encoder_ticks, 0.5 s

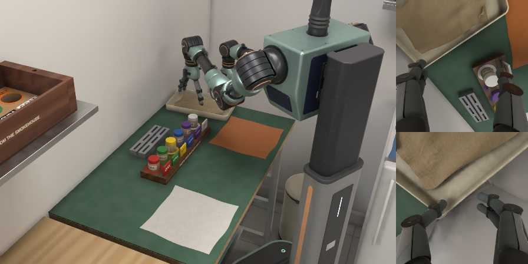R joints 52 -10 36 -6 -88 12, 652 -130 39, 0 1 -100, 100 -7 0, 56, tips 0 -37 145, 12 36 147, -12 36 147. L joints 42 -17 69 -13 -110 6, 606 105 126, 2 0 -100, -100 0 -2, 126, tips 0 75 146, 12 -74 146, -12 -74 147. Torso joints 757. Base. Camera -906 1147 1106, 69 -49 -54, -57 -82 2
2638,1931,2457,1980,1048,2185,56,0,-37,145,12,36,147,-12,36,147,2521,1860,2831,1899,797,2121,126,0,75,146,12,-74,146,-12,-74,147,757,0,0,2048

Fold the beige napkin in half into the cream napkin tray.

2641,1928,2428,1978,1074,2191,57,0,-37,145,12,37,146,-12,37,146,2521,1860,2831,1899,797,2121,126,0,74,146,12,-74,146,-12,-74,147,757,0,0,2048
